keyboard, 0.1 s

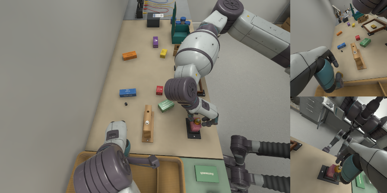R 219 598 266, -1 100 -2, 97 0 -24, 35, tips 21 31 153, 34 86 155, 9 85 155. L -99 520 141, 0 100 0, 26 0 -97, 12, tips 24 -35 133, 26 -80 135, 9 -55 93. Base. Camera 696, -3 83 56, 100 4 0

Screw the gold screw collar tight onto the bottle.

R> q10 L> x1
